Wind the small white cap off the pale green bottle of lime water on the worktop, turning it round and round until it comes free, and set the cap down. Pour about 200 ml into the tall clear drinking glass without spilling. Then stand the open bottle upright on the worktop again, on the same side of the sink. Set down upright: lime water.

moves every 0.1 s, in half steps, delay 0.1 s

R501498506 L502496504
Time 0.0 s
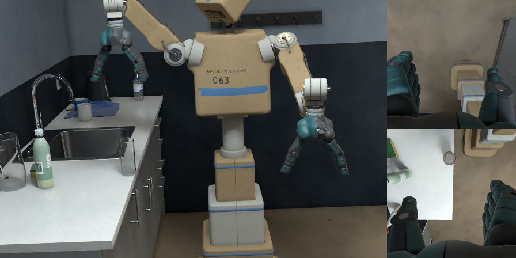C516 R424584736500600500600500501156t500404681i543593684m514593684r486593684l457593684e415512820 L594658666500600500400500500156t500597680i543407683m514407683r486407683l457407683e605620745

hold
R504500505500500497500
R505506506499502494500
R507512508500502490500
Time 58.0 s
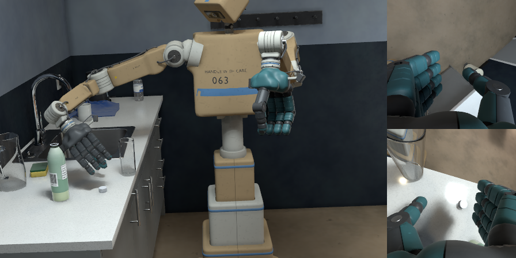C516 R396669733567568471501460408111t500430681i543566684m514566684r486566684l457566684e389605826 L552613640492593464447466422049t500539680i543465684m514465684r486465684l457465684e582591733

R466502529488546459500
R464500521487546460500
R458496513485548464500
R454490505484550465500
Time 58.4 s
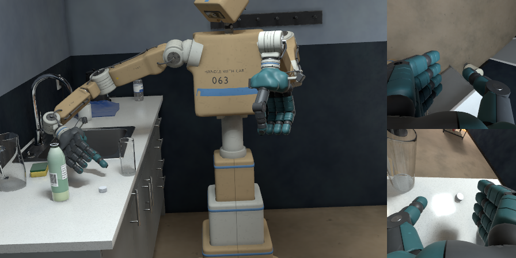C516 R387669736569543442459458419110t500430681i543566684m514566684r486566684l457566684e390608835 L552613640492593464447466422049t500539680i543465684m514465684r486465684l457465684e582591733

R450486497484550468500
R448484489484548468500
R446484482484548468500
R446486475485550466500
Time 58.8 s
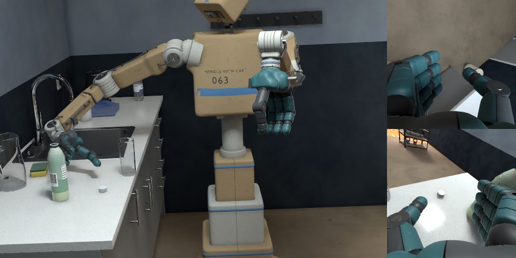C516 R375666733552521417425465444110t500430681i543566684m514566684r486566684l457566684e393613840 L552613640492593464447466422049t500539680i543465684m514465684r486465684l457465684e582591733

R449490464486550465500
R457494458488548463500
R469500454490544463500
R480506460495536466500
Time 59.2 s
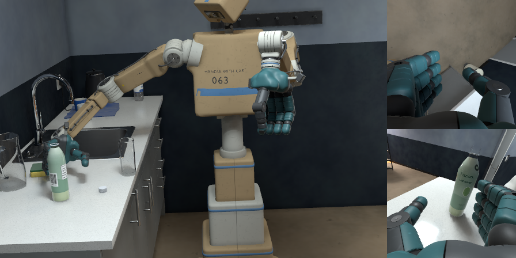C516 R364665723524503403404486475110t500430681i543566684m514566684r486566684l457566684e397620842 L552613640492593464447466422049t500539680i543465684m514465684r486465684l457465684e582591733

R492506471496526475500
R498502483498516483500
R502498494499508492500
R503496500
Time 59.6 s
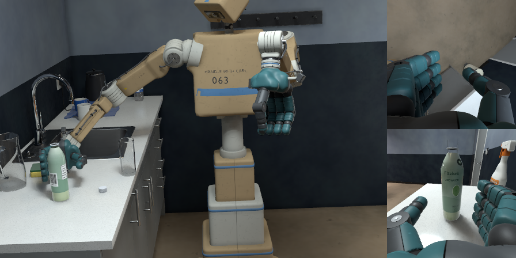C516 R362667718512499401401500488110t500430681i543566684m514566684r486566684l457566684e399624842 L552613640492593464447466422049t500539680i543465684m514465684r486465684l457465684e582591733

R503496502
hold
R503496500
R504496491
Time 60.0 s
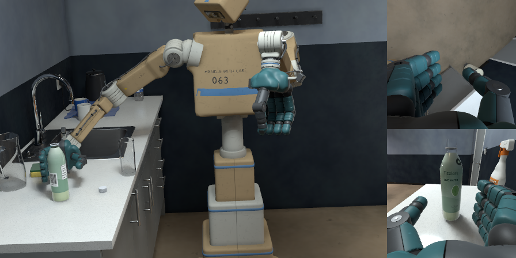C516 R362667718512500401401500488110t500430681i543566684m514566684r486566684l457566684e399624841 L552613640492593464447466422049t500539680i543465684m514465684r486465684l457465684e582591733

R506496479
R510498460
R513498442502500501500
R513498432
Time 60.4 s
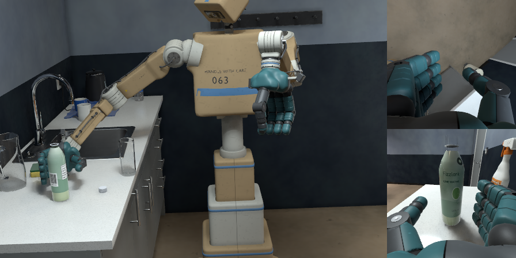C516 R363667709512500401401500488110t500430681i543566684m514566684r486566684l457566684e400628835 L552613640492593464447466422049t500539680i543465684m514465684r486465684l457465684e582591733

R510500430
R511500428
R512498431
R511498438
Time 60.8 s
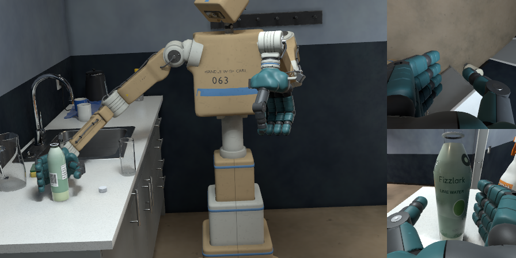C516 R365668693512500401401500488110t500430681i543566684m514566684r486566684l457566684e403633821 L552613640492593464447466422049t500539680i543465684m514465684r486465684l457465684e582591733

R510496447
R508496459
R506494469
R504494481
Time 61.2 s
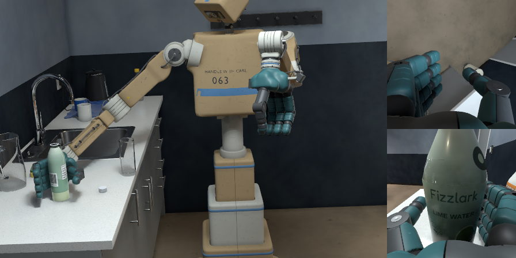C516 R366668683512500401401500488110t500430681i543566684m514566684r486566684l457566684e406634810 L552613640492593464447466422049t500539680i543465684m514465684r486465684l457465684e582591733

R504494491
R504494498
hold
hold
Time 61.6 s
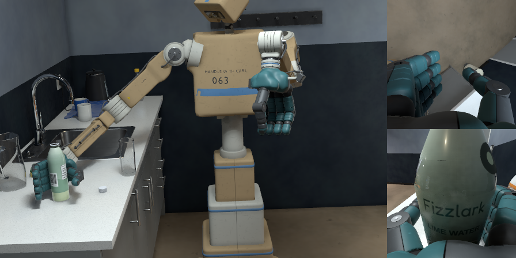C516 R367668681512500401401500488110t500430681i543566684m514566684r486566684l457566684e406634808 L552613640492593464447466422049t500539680i543465684m514465684r486465684l457465684e582591733

hold
R505494504
Rt500504499i500481500m500481500r500481500l500481500
Rt500504500i500483501m500483501r500483501l500483501
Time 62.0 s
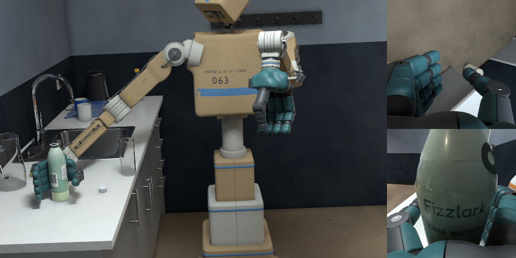C516 R367668681512500401401500488107t500431681i543563684m514563684r486563684l457563684e406634808 L552613640492593464447466422049t500539680i543465684m514465684r486465684l457465684e582591733

Ri500481500m500481500r500481500l500481500
Rt500502500i500481498m500481498r500481498l500481498
Ri500481498m500481498r500481498l500481498
Ri500481497m500481497r500481497l500481497
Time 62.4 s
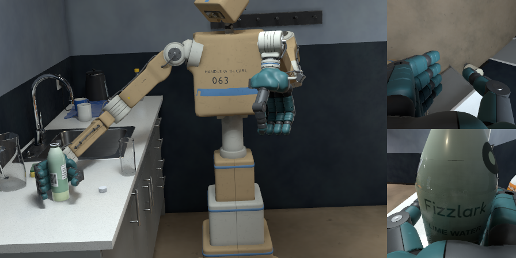C516 R367668681512500401401500488079t500434680i543539683m514539683r486539683l457539683e406634808 L552613640492593464447466422049t500539680i543465684m514465684r486465684l457465684e582591733

Ri500482496m500482496r500482496l500482496
Ri500482495m500482495r500482495l500482495
Ri500483494m500483494r500483494l500483494
Ri500483493m500483493r500483493l500483493
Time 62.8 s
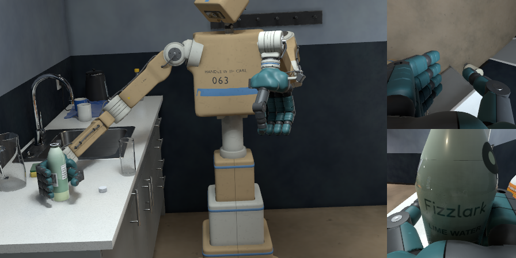C516 R367668681512500401401500488058t500434680i543518678m514518678r486518678l457518678e406634808 L552613640492593464447466422049t500539680i543465684m514465684r486465684l457465684e582591733

Ri500484492m500484492r500484492l500484492
Ri500484492m500484492r500484492l500484492
Ri500485491m500485491r500485491l500485491
Ri500485490m500485490r500485490l500485490
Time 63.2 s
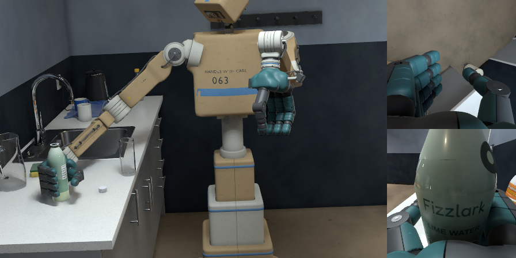C516 R367668681512500401401500488039t500434680i543499669m514499669r486499669l457499669e406634808 L552613640492593464447466422049t500539680i543465684m514465684r486465684l457465684e582591733

Ri500486490m500486490r500486490l500486490
R505492504i500487489m500487489r500487489l500487489
R506492505i500487488m500487488r500487488l500487488
Ri500488488m500488488r500488488l500488488
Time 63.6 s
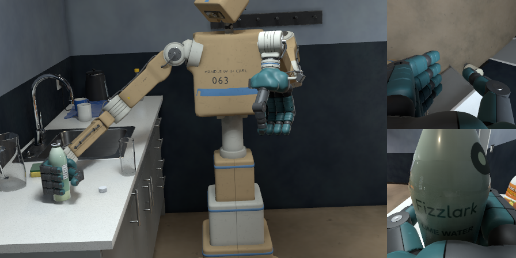C516 R367668681512500401401500488023t500434680i543483656m514483656r486483656l457483656e406634809 L552613640492593464447466422049t500539680i543465684m514465684r486465684l457465684e582591733

Ri500489487m500489487r500489487l500489487
Ri500490487m500490487r500490487l500490487
Ri500490486m500490486r500490486l500490486
Rt500501500i500492487m500492487r500492487l500492487
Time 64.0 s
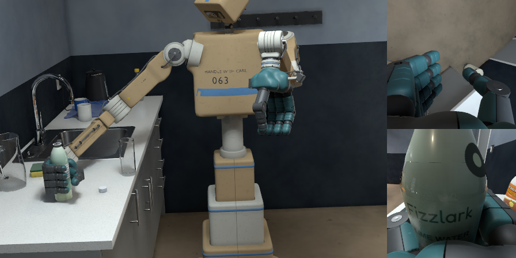C516 R367668681512500401401499488013t500434680i543473645m514473645r486473645l457473645e406634809 L553613640492593464447466422049t500539680i543465684m514465684r486465684l457465684e582591733

hold
Rt500502500
hold
Rt500503500
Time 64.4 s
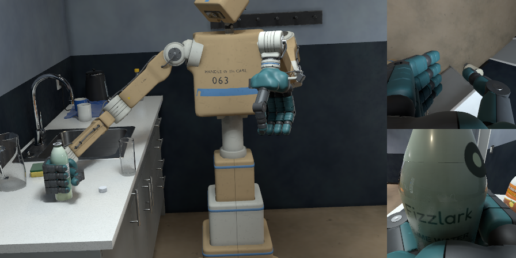C516 R367668681512500401401499488012t500434680i543472643m514472643r486472643l457472643e406634809 L553613640492593464447466422049t500539680i543465684m514465684r486465684l457465684e582591733

hold
hold
hold
hold
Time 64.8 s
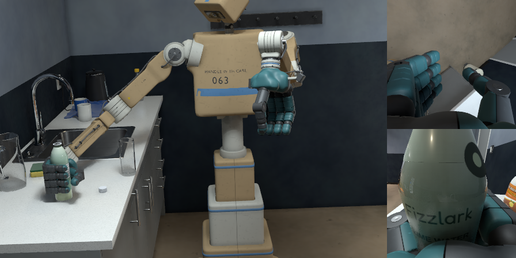C516 R367668681512500401401499488011t500435680i543472643m514472643r486472643l457472643e406634809 L552613640492593464447466422049t500539680i543465684m514465684r486465684l457465684e582591733

hold
R502486504
R504476505
R506462509
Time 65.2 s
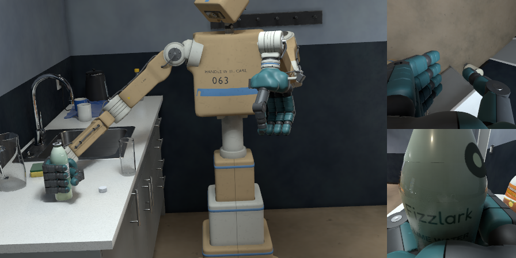C516 R367667682511500401401499489011t500435680i543472643m514472643r486472643l457472643e406634810 L552613640492593464447466422049t500539680i543465684m514465684r486465684l457465684e582591733

R511454518500498503500
R520458537500494510500
R530466557498490516500
R540482580496488522500
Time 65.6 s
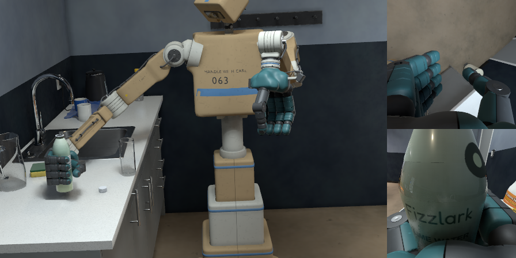C516 R370660689515500401401493485011t500435680i543472643m514472643r486472643l457472643e401630822 L553613640492593464447466422049t500539680i543465684m514465684r486465684l457465684e582591733

R548494596495484524500
R552502604494482525500
R552504604494482528500
R551504598493482530500
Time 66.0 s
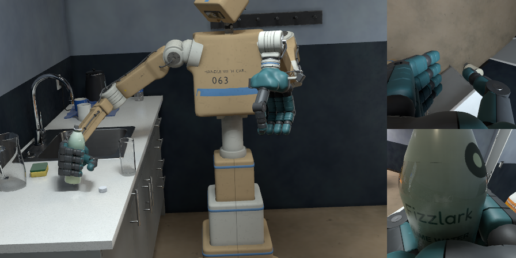C516 R380662710526499403407474475011t500435680i543472643m514472643r486472643l457472643e399624841 L552613640492593464447466422049t500539680i543465684m514465684r486465684l457465684e582591733

R549502592493484530500
R542498574492486531500
R534492555491488536500
R523486532490492537500
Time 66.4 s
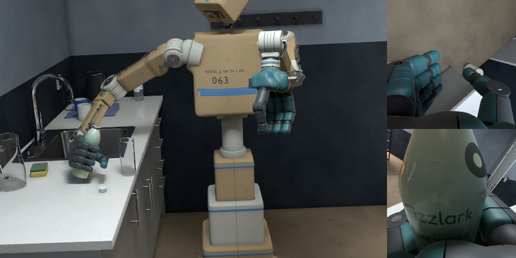C516 R389663726534500406418451470011t500435680i543472643m514472643r486472643l457472643e398617852 L553613640492593464447466422049t500539680i543465684m514465684r486465684l457465684e582591733

R515484516488496539500
R511482508487498540500
R508480506486498542500
R508478506488498543500
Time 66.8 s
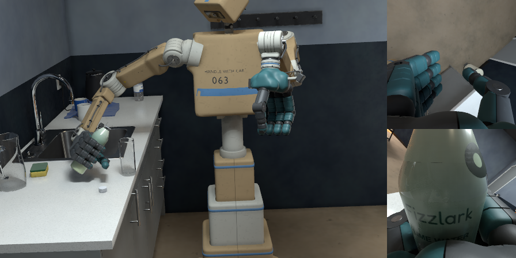C516 R391660728536500407437427476011t500435680i543472643m514472643r486472643l457472643e397614854 L552613640492593464447466422049t500539680i543465684m514465684r486465684l457465684e582591733

R506474505489498542500
R506474502491498536500
R503476502490500530500
R503480502493500522500
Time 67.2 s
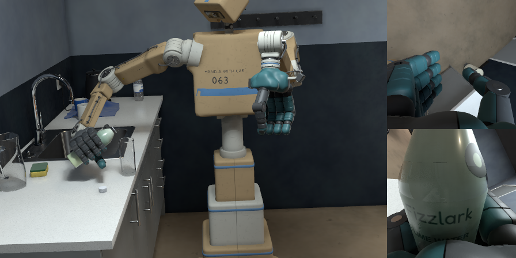C516 R391656728536500407459410484011t500435680i543472643m514472643r486472643l457472643e395609854 L552613640492593464447466422049t500539680i543465684m514465684r486465684l457465684e582591733

R505484504496500515500
hold
hold
R502494504502500501500
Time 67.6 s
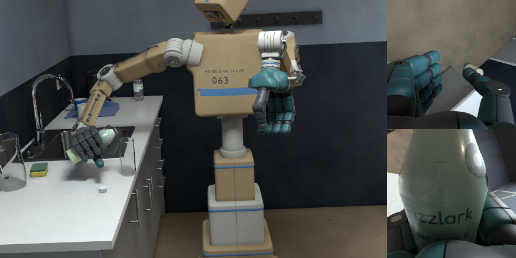C516 R392655728536500407464408486011t500435680i543472643m514472643r486472643l457472643e394607855 L552613640492593464447466422049t500539680i543465684m514465684r486465684l457465684e582591733

hold
R503492502
R506490499498500509500
R510488497496500515500
